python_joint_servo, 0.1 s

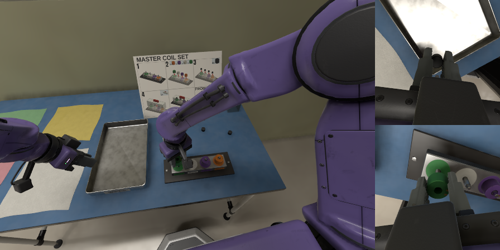R joints 148 -4 35 116 -12 -45 40, 392 -35 85, 0 0 -100, 40 -92 -1, 32. L joints 170 -15 -14 133 66 -49 -83, 415 246 154, 22 -22 -95, -71 -71 0, 18. Torso joints 741. Base. Head -12 50. Camera 125 -16 603, 63 -13 -77, -21 -98 0
right.servo_j([2.591, -0.070, 0.615, 2.016, -0.210, -0.777, 0.691])
right.gripper.move(0.032)
left.servo_j([2.960, -0.268, -0.243, 2.321, 1.143, -0.851, -1.449])
left.gripper.move(0.018)
torso.move(0.741)
base.move(0.000, 0.000, 0.000)
head.move(-0.211, 0.874)

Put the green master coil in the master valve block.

right.servo_j([2.572, -0.085, 0.606, 2.015, -0.222, -0.749, 0.687])
right.gripper.move(0.000)
left.gripper.move(0.000)
